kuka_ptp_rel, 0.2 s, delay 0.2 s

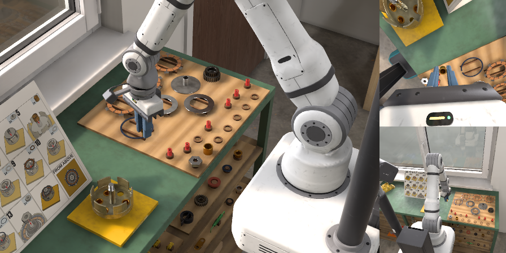R joints -4 32 122 0 26 -64, 497 31 125, 0 0 -100, 93 -37 0, 19. Torso joints 532. Base. Camera -191 1011 1192, 37 -65 -66, -86 -51 2

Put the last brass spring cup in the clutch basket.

PTP_REL {A1 -6.01, A2 -0.17, A3 -0.68, A4 0.21, A5 0.89, A6 -0.60}
GRIP(10.8)
